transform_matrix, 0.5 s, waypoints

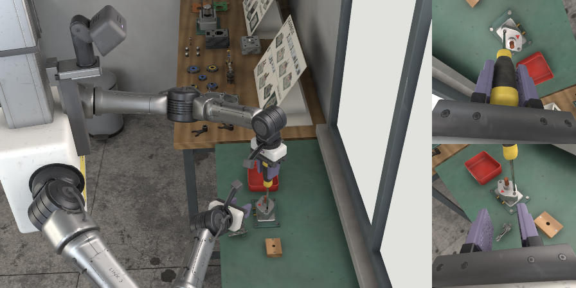R 507 -135 155, 64 64 -42, 71 -70 0, 36. L 610 -62 214, 0 0 -100, -50 87 -1, 29. Base. Camera 249 -1225 1280, 14 77 -62, 98 -21 -4
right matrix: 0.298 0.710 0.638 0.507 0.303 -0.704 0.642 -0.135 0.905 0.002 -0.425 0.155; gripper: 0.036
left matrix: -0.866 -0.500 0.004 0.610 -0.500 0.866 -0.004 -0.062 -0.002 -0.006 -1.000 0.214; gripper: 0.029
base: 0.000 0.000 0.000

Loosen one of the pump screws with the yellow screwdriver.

right matrix: 0.297 0.710 0.639 0.506 0.303 -0.704 0.642 -0.136 0.905 0.002 -0.424 0.156
left matrix: -0.826 0.563 0.000 0.610 0.563 0.826 -0.002 -0.064 -0.001 -0.002 -1.000 0.214; gripper: 0.000
base: 0.000 0.001 0.000
